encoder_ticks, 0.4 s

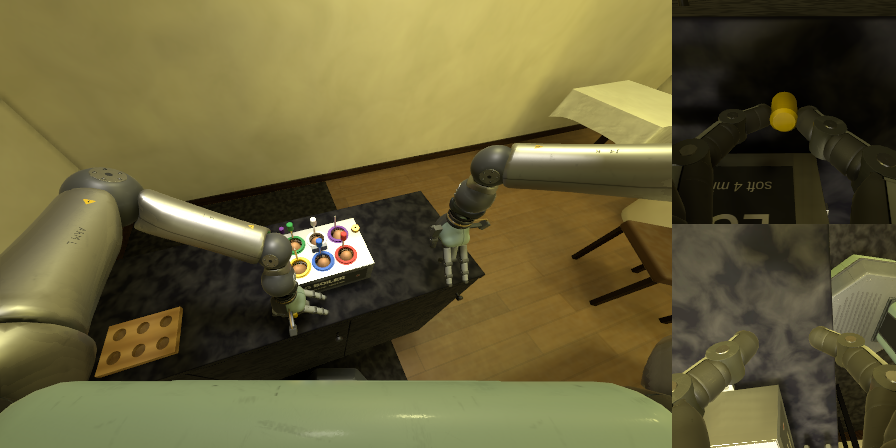R joints 108 51 -126 111 -66 2 -45, 481 -304 1038, 0 -2 -100, -98 -20 0, 34, tips 0 -27 145, 23 101 130, 0 25 147, -23 101 131. L joints 83 28 -123 119 -61 -22 100, 344 128 908, -1 0 -100, -22 98 1, 13, tips 0 16 144, 23 -96 135, 0 -15 146, -23 -97 134. Torso joints 890. Base. Head 0 52. Camera 131 -1 1614, 62 0 -79, 0 -100 0
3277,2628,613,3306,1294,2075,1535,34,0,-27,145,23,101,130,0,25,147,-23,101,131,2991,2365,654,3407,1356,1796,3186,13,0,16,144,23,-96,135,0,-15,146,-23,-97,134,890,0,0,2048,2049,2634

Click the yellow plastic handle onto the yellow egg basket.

3279,2629,613,3308,1292,2077,1536,35,0,-27,145,23,103,129,0,25,147,-23,103,129,3063,2375,667,3474,1325,1844,3100,0,0,5,140,23,-85,142,0,3,138,-23,-87,141,888,0,0,2048,2048,2634
